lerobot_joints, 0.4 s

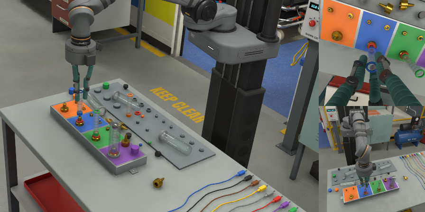R joints -22 18 58 64 -19 69 -83, 682 95 154, 0 0 -100, -93 37 0, 19. Torso joints 859. Base. Camera 1232 1496 990, -46 -74 -50, -87 48 9
{"j1.pos": -21.9, "j2.pos": 17.6, "j3.pos": 57.5, "j4.pos": 64.0, "j5.pos": -19.0, "j6.pos": 68.9, "j7.pos": -83.0, "grip.pos": 15, "t1.pos": 859.2, "forward.pos": 0.0, "left.pos": 0.0, "turn_left.pos": 0.0}

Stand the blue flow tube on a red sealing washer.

{"j1.pos": -22.1, "j2.pos": 17.9, "j3.pos": 58.6, "j4.pos": 64.5, "j5.pos": -18.4, "j6.pos": 66.8, "j7.pos": -82.5, "grip.pos": 12, "t1.pos": 859.1, "forward.pos": 0.0, "left.pos": 0.1, "turn_left.pos": 0.0}
